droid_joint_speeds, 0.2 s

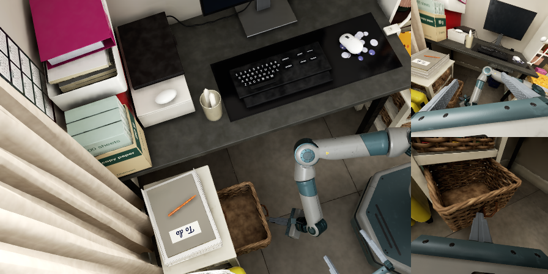R joints 87 19 -126 102 -140 87 137, 682 -197 125, 60 -44 -67, -59 -81 1, 0. L joints 92 27 -25 93 -70 90 19, 553 67 779, 9 -91 -42, -89 -26 37, 128. Torso joints 195. Camera 854 161 2130, 1 -40 -91, -95 28 -13

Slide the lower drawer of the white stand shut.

[-0.03, -0.07, 0.07, -0.49, 0.06, -0.28, -0.32, 1.00, 0.00, 0.00, 0.00, 0.00, 0.00, 0.00, 0.00, 0.00, 0.000]
